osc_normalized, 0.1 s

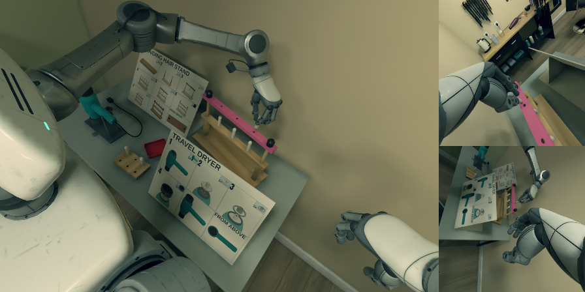R 364 -419 460, 22 -14 -96, 51 86 -1, 43, tips 14 21 134, 26 80 136, 7 80 135, -11 44 71. L 635 -53 334, -1 -2 -100, 18 98 -2, 2, tips 17 -40 134, 26 -56 135, 6 -60 135, -11 -46 60. Base. Camera 102 -264 861, 52 34 -78, 66 -75 11

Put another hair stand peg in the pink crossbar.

[0.000, 0.000, 0.000, 0.000, 0.000, 0.000, 0.16, 0.000, 0.000, 0.000, 0.000, 0.000, 0.000, 0.000, 0.000, 0.000, 0.000, 0.000, 0.000, -0.002, 0.002, -0.002, 0.000, 0.000, 0.000, 1.00, -0.006, 0.025, 0.004, 0.000, -0.020, 0.006, 0.001, -0.011, 0.005, 0.000, 0.000, 0.000, 0.000, 0.000, 0.000]
